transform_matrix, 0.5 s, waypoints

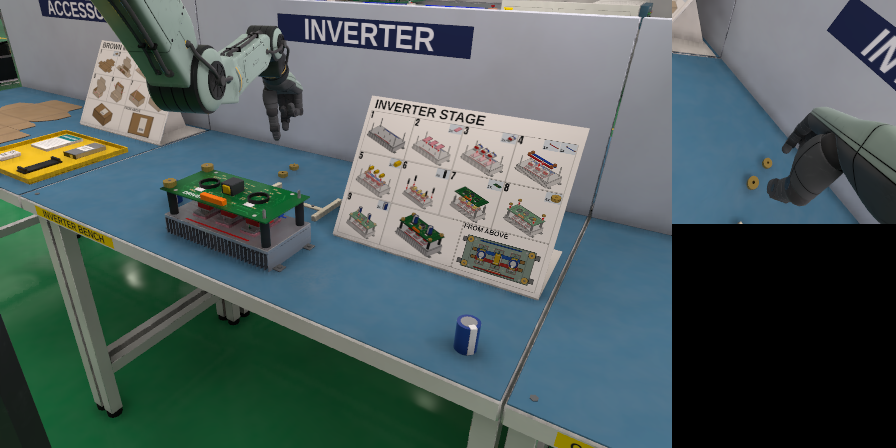R 683 398 134, 3 2 -100, 85 52 4, 30, tips 19 22 149, 19 91 150, 8 52 90, -13 49 80. Base. Camera -108 -586 517, 63 62 -46, 71 -71 0
matrix: -0.523 0.852 0.034 0.683 0.852 0.523 0.017 0.398 -0.003 0.038 -0.999 0.134; gripper: 0.030; thumb: 0.019 0.022 0.149; index: 0.019 0.091 0.150; middle: 0.008 0.052 0.090; ring: -0.013 0.049 0.080
base: 0.000 0.000 0.000

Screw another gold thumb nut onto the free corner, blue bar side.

matrix: -0.524 0.851 0.036 0.683 0.852 0.523 0.024 0.397 0.001 0.043 -0.999 0.038; gripper: 0.014; thumb: 0.019 0.032 0.149; index: 0.021 0.077 0.150
